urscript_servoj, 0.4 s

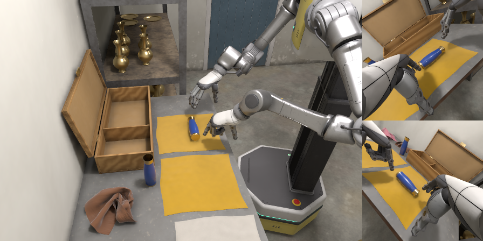R joints 32 0 -66 101 3 -75 45, 475 216 78, 5 13 -99, 77 62 12, 104, tips 9 -10 133, 25 112 135, 6 113 135, -11 113 131. L joints -25 55 -12 135 20 -56 49, 389 393 54, 1 -14 -99, -100 -9 0, 74, tips 9 10 133, 17 -112 134, 6 -47 80, -11 -44 72. Torso joints 788. Base. Camera 365 1200 742, 18 -77 -61, -98 -22 0
servoj([0.5634, 0.0071, -1.1502, 1.7695, 0.0542, -1.3026, 0.7932]) # right
rq_move(0) # right
set_thumb([0.009, -0.010, 0.133]) # right
set_index([0.025, 0.112, 0.135]) # right
set_middle([0.006, 0.113, 0.135]) # right
set_ring([-0.011, 0.113, 0.131]) # right
servoj([-0.4425, 0.9537, -0.2063, 2.3614, 0.3500, -0.9793, 0.8542]) # left
rq_move(74) # left
set_thumb([0.009, 0.010, 0.133]) # left
set_index([0.017, -0.112, 0.134]) # left
set_middle([0.006, -0.047, 0.080]) # left
set_ring([-0.011, -0.044, 0.072]) # left
set_torso([0.788])
set_base([0.000, 0.000, 0.0000])

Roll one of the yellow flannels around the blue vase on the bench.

servoj([0.5374, -0.0248, -1.1323, 1.7549, 0.1159, -1.3838, 0.8411]) # right
set_middle([0.007, 0.113, 0.135]) # right
set_thumb([0.009, 0.009, 0.133]) # left
set_ring([-0.011, -0.043, 0.072]) # left
